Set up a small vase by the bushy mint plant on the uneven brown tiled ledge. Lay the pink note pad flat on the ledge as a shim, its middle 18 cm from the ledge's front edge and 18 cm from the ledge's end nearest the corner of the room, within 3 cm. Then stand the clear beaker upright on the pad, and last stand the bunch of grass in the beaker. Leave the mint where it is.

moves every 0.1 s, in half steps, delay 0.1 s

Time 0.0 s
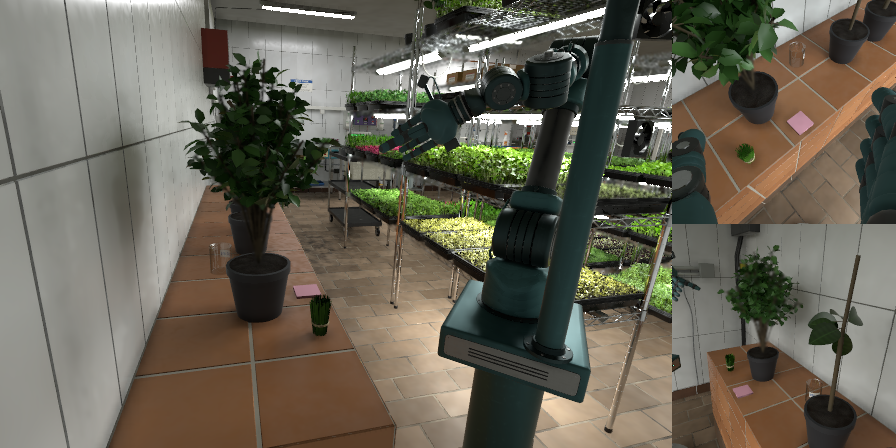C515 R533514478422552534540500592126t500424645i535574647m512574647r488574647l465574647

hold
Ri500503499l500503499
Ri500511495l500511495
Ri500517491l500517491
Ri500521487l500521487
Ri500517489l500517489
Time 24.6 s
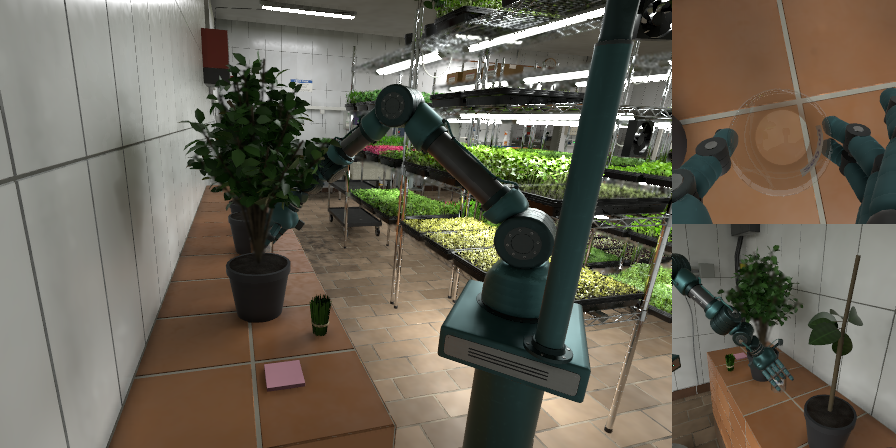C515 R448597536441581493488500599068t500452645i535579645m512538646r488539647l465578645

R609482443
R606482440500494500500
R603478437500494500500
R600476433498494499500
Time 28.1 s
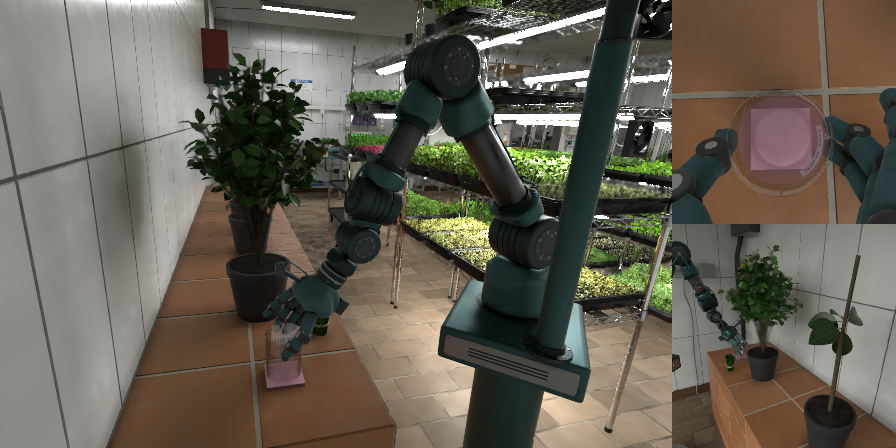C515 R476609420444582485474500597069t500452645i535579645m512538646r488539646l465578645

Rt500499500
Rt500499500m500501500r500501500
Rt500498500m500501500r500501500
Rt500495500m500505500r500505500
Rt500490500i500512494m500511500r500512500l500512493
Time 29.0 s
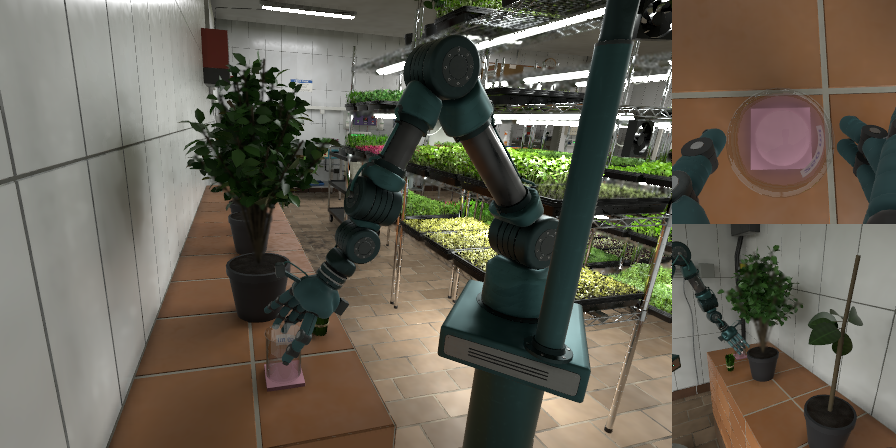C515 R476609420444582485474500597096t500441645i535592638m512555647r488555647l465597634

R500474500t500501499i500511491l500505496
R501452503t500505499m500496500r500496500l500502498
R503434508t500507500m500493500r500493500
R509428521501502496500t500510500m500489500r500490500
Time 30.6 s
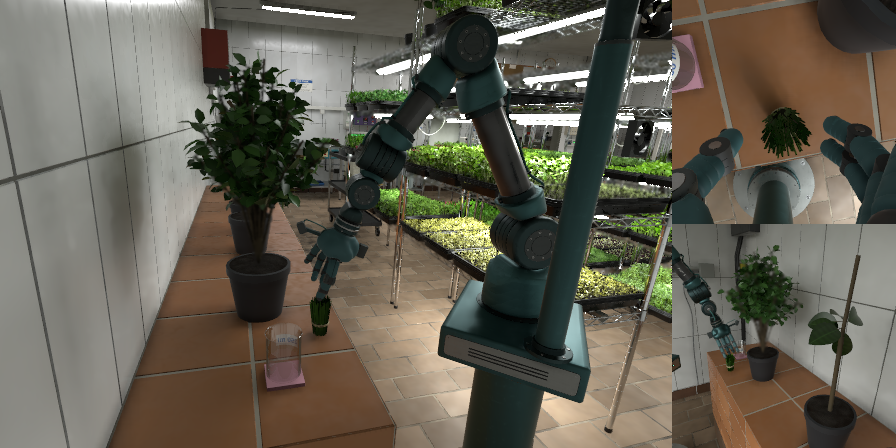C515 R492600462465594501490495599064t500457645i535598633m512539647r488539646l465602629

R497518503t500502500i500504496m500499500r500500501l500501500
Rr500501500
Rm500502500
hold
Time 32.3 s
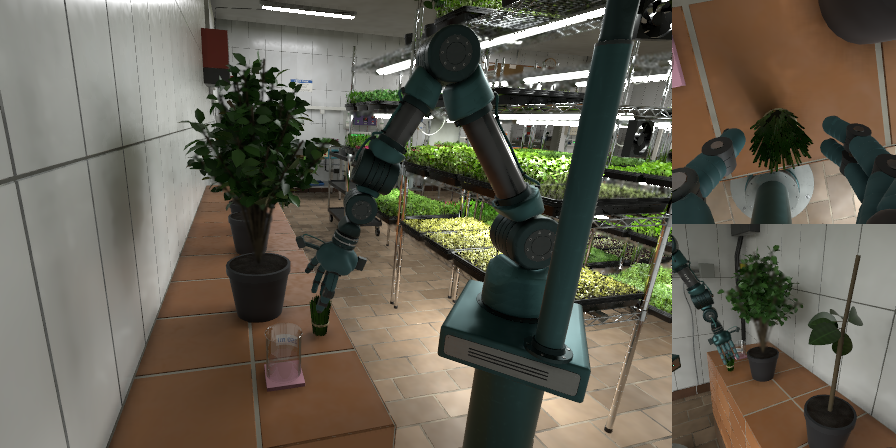C515 R492606462466594502490495599063t500458645i535602629m512539647r488539647l465602630

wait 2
Rt500503500m500497500r500497500l500501499
Rt500507500m500493500r500493500
Rt500510500m500490500r500490500
Rt500512500m500489500r500489500
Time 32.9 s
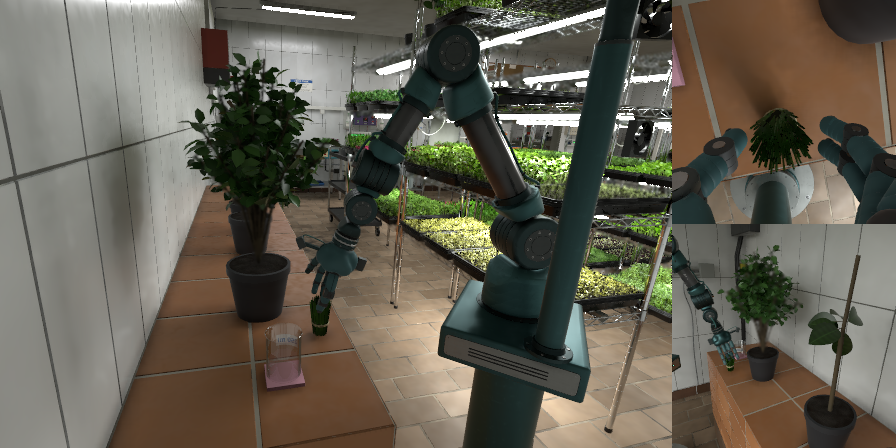C515 R492606462466594502490495599053t500462645i535602629m512534647r488534647l465601630

Rt500512500m500489500r500489500
Rt500502499i500499501m500499499r500499499l500501499
Rt500501499i500497503r500498499l500499501
Ri500496503l500497502
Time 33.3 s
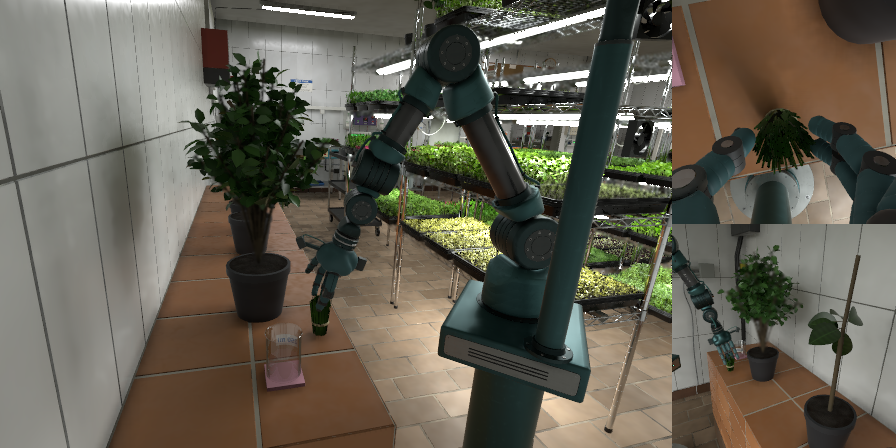C515 R492606462466594502490495599046t500466645i535601630m512529646r488531647l465600631

Rt500504499i500495504m500497500r500495499l500497503
Ri500494505m500497500l500497502
Ri500496503l500495503
R500498500i500496503l500496503
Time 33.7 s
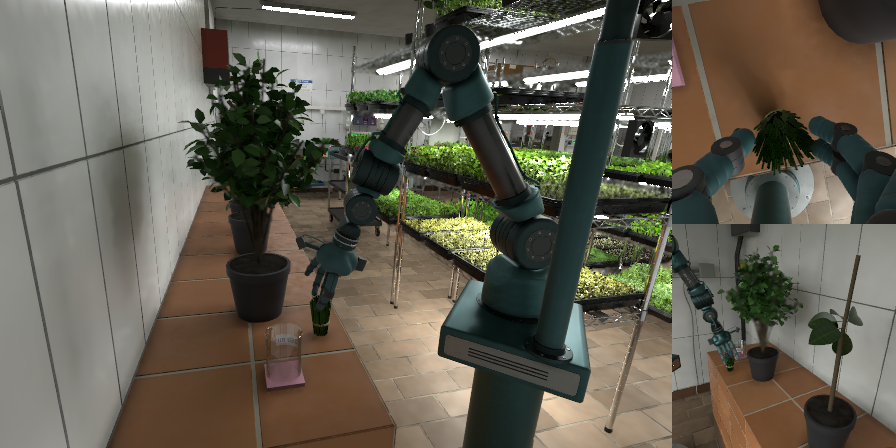C515 R492606462466594502490495599045t500466644i535596635m512527646r488530646l465596634

R501482498i500495503l500495503
R498462495
R493436485
R487420472500498500500
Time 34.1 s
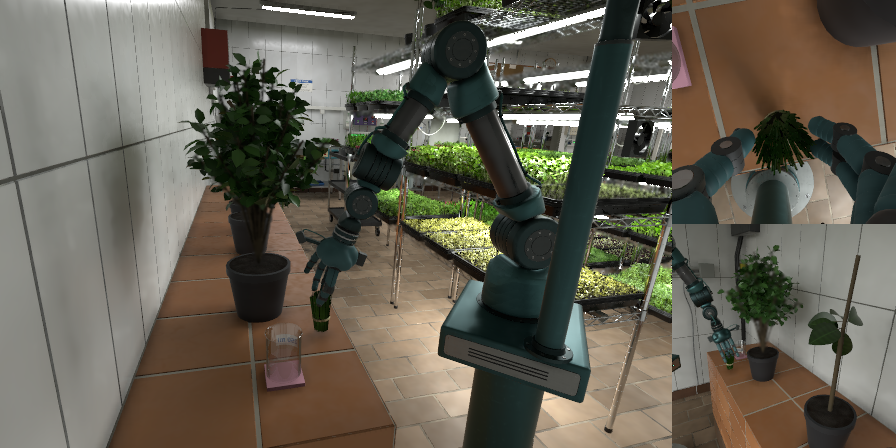C515 R491597460466594502490495599044t500466644i535591637m512527646r488530646l465591638

R479412449500494500500
R471418431500492500500
R466426416500492500500
R463430411500492500500
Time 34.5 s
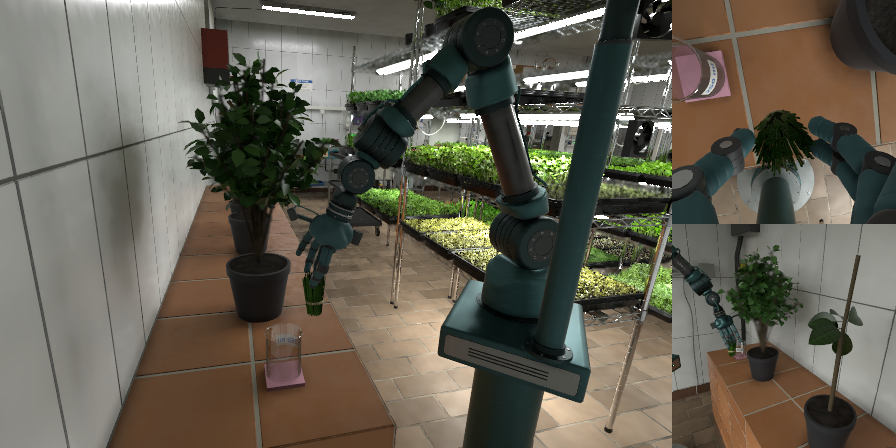C515 R486583448465594500486494599044t500466644i535591637m512527646r488530646l465591638

R463434407500490500500
R461440406498490499500
R462460410498490499500
R466486416500492500500
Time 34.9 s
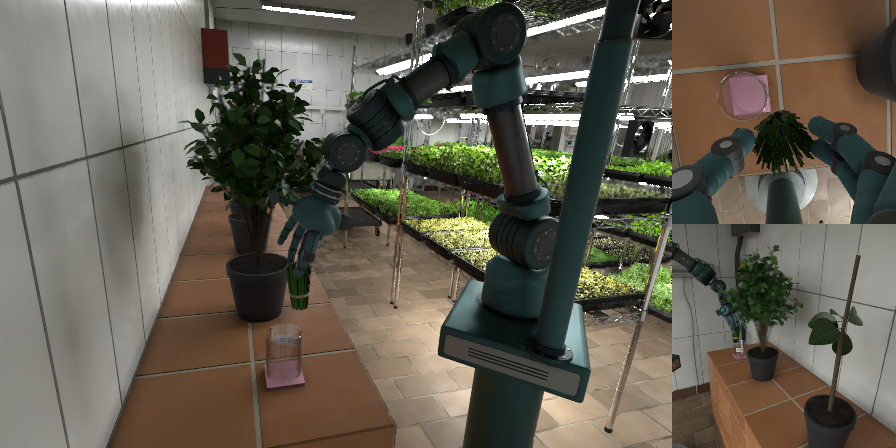C515 R479571430466594498480495598044t500466644i535591637m512527646r488530646l465591638

R474516434500494500500
R481538454500496500500
R490556477
R495560490499498502500
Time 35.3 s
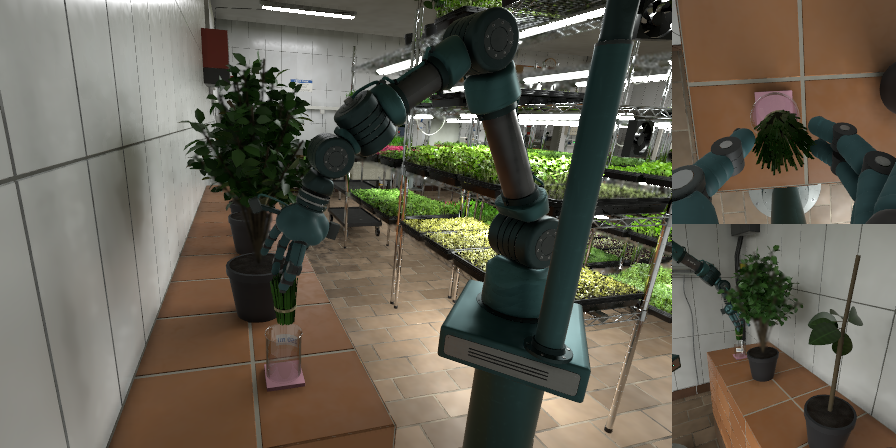C515 R475579419466594497477494597044t500466644i535591637m512527646r488530646l465591638

R501564498
R500564500
R500564500
R499562502
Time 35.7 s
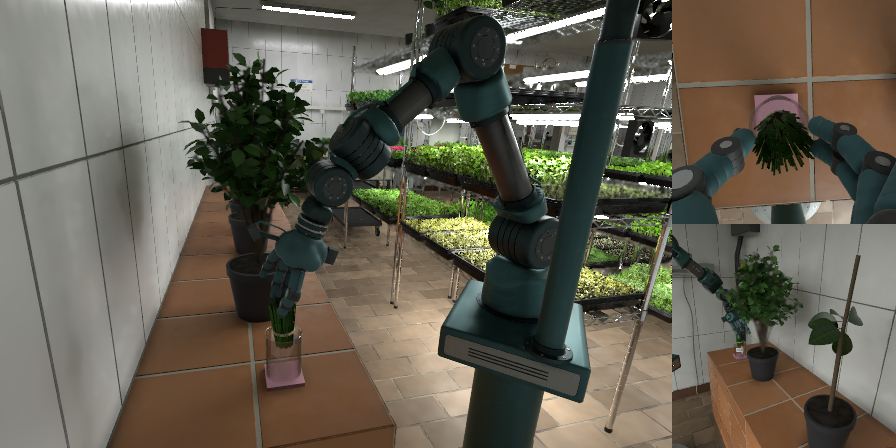C515 R475590419466594497476494597044t500466644i535591637m512527646r488530646l465591638

R502556501
R502546501
R500528500
hold
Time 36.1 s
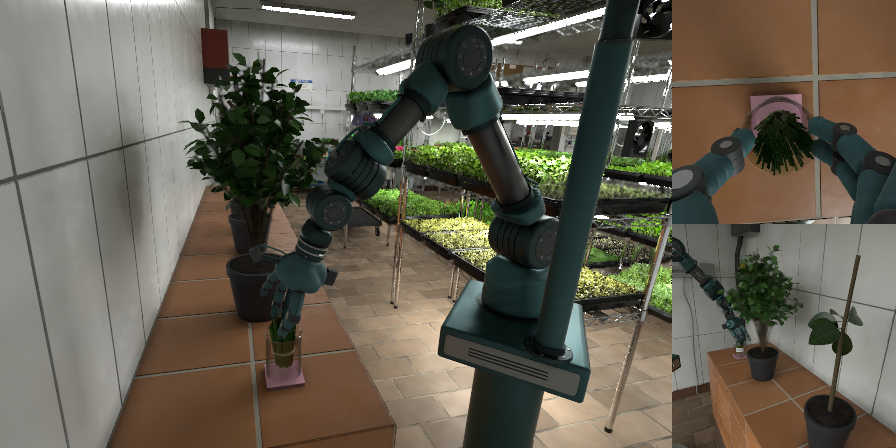C515 R475600419466594497476495597044t500466644i535591637m512527646r488530646l465591638

hold
hold
R500502500t500502500m500499500r500497500
Rt500501500m500499500r500499500
Rt500499500m500501500r500501500
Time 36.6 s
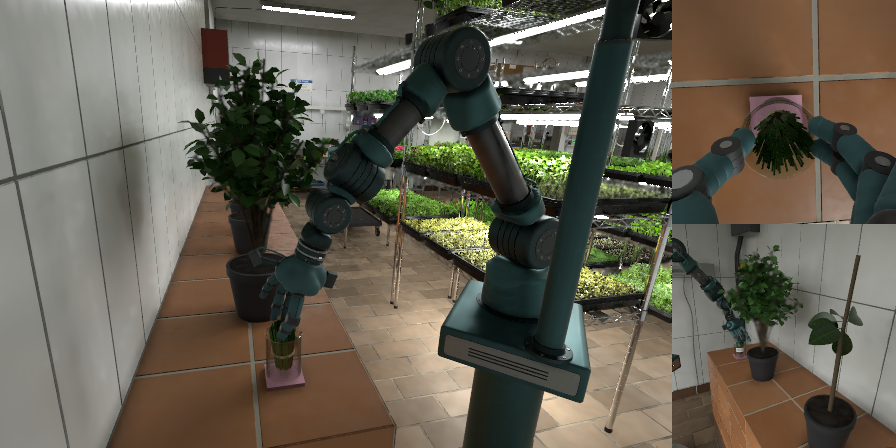C515 R475600419466594497476495597045t500466644i535591637m512527646r488531647l465591638

hold
Rt500498500m500502500r500501500
Rm500502500r500501500
Rt500495500m500505500r500505500
Rt500492500i500506496m500510500r500508500l500506496
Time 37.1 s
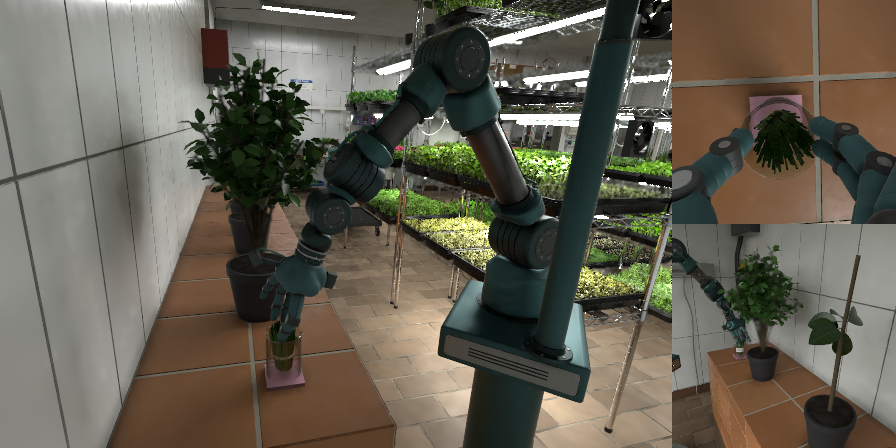C515 R475600419465594497476495597048t500465644i535591637m512529646r488532647l465591638

Rt500489500i500507495m500513500r500511500l500508495
R502498501t500487500i500509494m500514500r500512500l500509494
R502484501t500487500m500513500r500512500l500506495
R504468500t500487500i500504496m500512500r500511500l500503497
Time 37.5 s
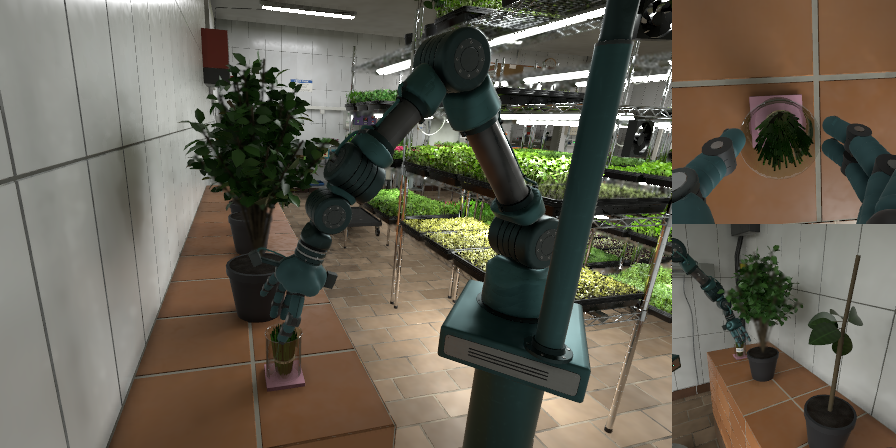C515 R475599419466594497476495597070t500455645i535599632m512543646r488544647l465600632

R506446500t500492500i500502498l500502498
R513430501l500504496
R519414501i500504496l500504496
R525410501i500504496
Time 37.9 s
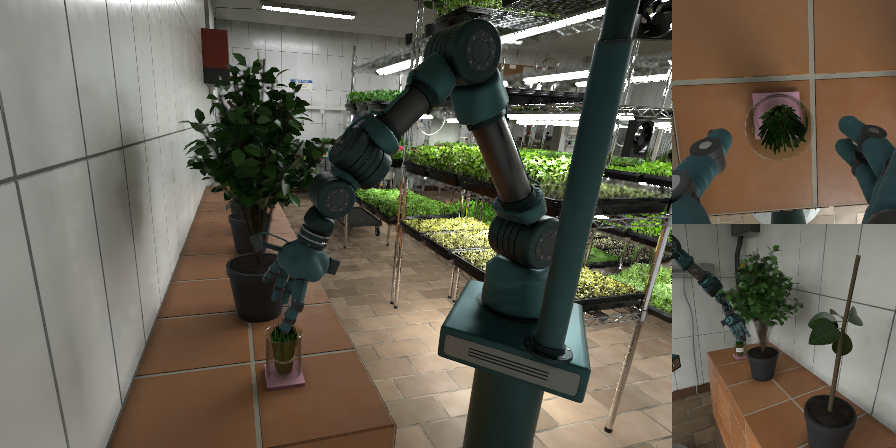C515 R477588420465594497476495597088t500446645i535600632m512552646r488553647l465599632

R525414503l500504496
R522428504l500504496
R516448502
R513462501
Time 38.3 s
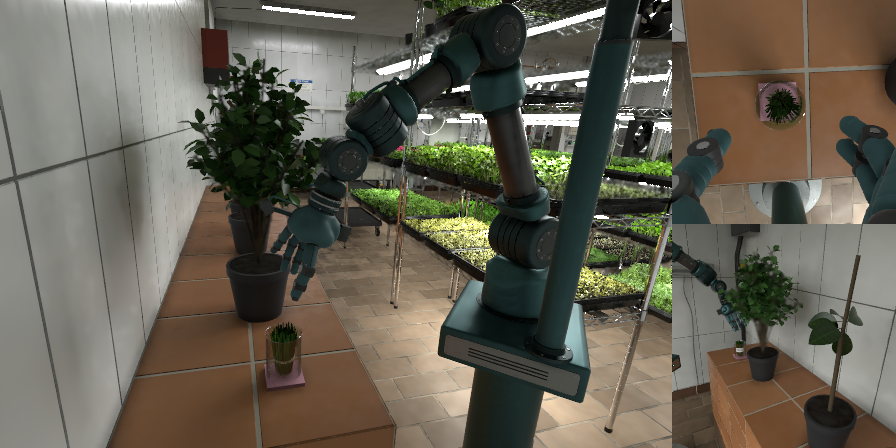C515 R481572420465594497476495597089t500446645i535600632m512553646r488553647l465599633

R506480500
Rl500504496
hold
hold
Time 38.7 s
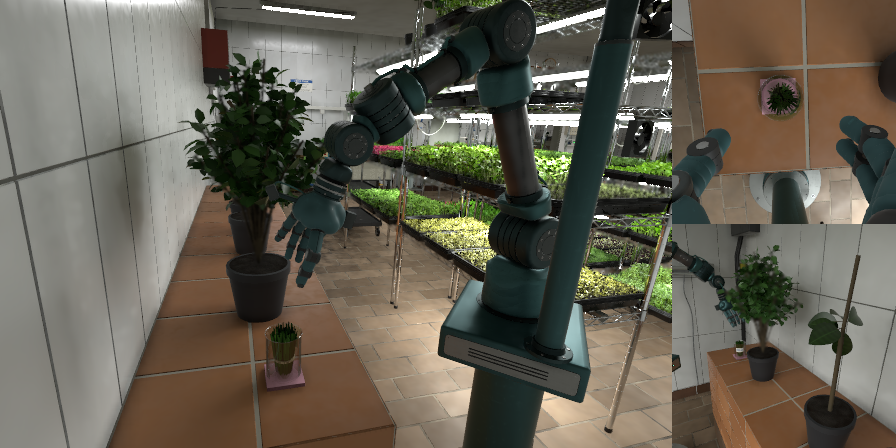C515 R483569420466594497476495597089t500446645i535600632m512553646r488553647l465599633

Rl500504496
hold
hold
Rl500504496
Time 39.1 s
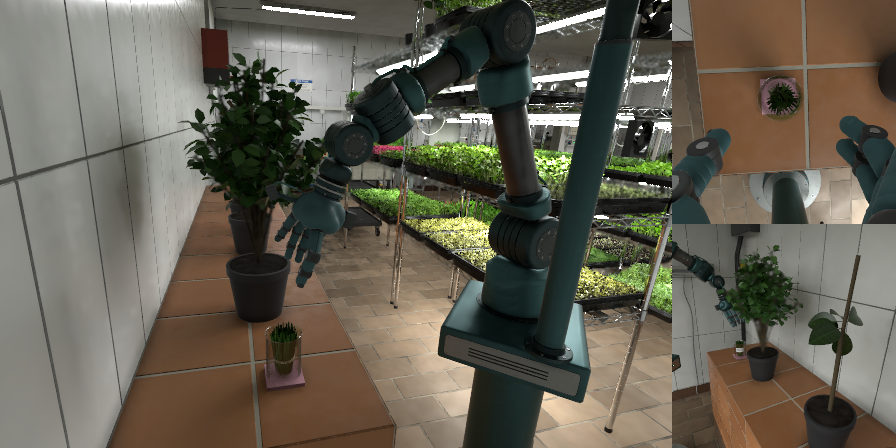C515 R483569420466594497476495597089t500446645i535600632m512553646r488553647l465598633

hold
hold
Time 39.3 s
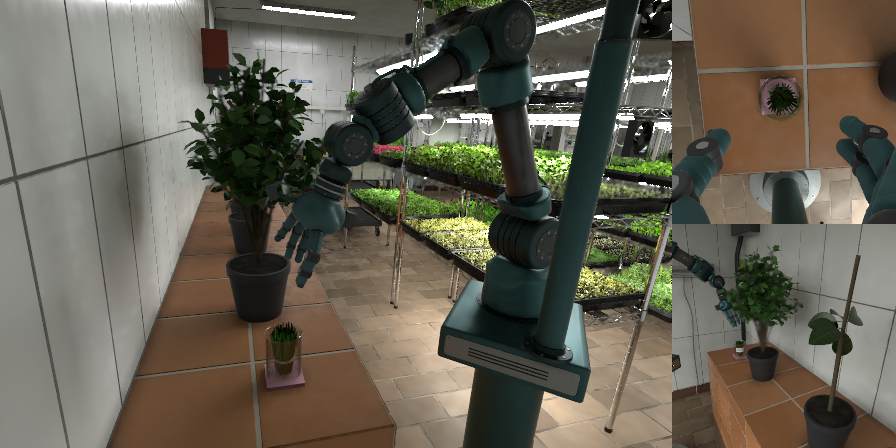C515 R482569420466594497476495597089t500446645i535600632m512553646r488553647l465598633

hold
Rl500504496
hold
hold
hold
Rl500504496
hold
hold
hold
Rl500504496
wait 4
Rl500504497
hold
hold
Rl500504496
hold
Rl500504497
hold
hold
Rl500501499
done
